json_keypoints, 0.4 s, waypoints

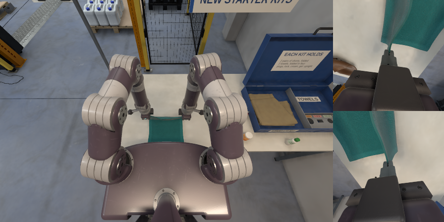R 396 -120 933, 13 1 -99, 99 0 13, 2. L 402 125 933, 15 -2 -99, -99 0 -15, 3. Base. Head 0 62. Camera 8 0 1754, 47 0 -88, 0 -100 0
{"right": {"points": [380.7, -121.7, 1052.3, 384.6, -120.3, 931.8, 406.9, -120.3, 934.6]}, "left": {"points": [384.1, 126.7, 1051.9, 391.1, 124.6, 931.6, 413.3, 124.6, 935.0]}, "base": [0.0, 0.0, 0.000], "head": [-0.001, 1.084]}

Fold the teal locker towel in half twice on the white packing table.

{"right": {"points": [339.9, -120.4, 1023.6, 368.8, -120.1, 906.7, 387.8, -120.1, 913.1]}, "left": {"points": [344.7, 126.1, 1022.6, 375.5, 125.0, 906.2, 394.4, 125.0, 912.9]}, "base": [-0.1, 0.0, 0.000]}
